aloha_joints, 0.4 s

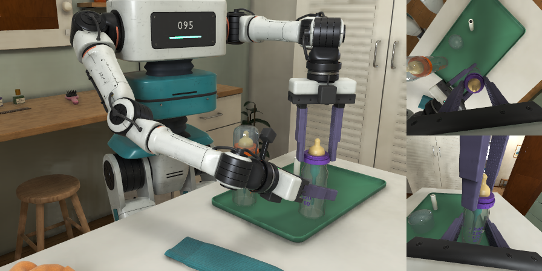R joints 50 1 -36 38 -83 68 -89, 578 105 861, 0 93 -37, 100 0 0, 57. L joints 89 12 -85 59 -93 93 -162, 578 84 948, 0 -1 -100, 48 88 -1, 59. Torso joints 374. Base. Camera 1174 -562 1248, -82 49 -29, 52 86 -1
[1.545, 0.216, -1.491, 1.023, -1.624, 1.618, -2.834, 0.46, 0.874, 0.009, -0.629, 0.667, -1.457, 1.181, -1.547, 0.44, 0.374, 0.000, 0.000, 0.000]

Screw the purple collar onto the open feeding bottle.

[1.544, 0.215, -1.491, 1.022, -1.625, 1.618, -2.833, 0.56, 0.874, 0.010, -0.630, 0.670, -1.458, 1.180, -1.545, 0.38, 0.374, 0.000, 0.000, 0.000]
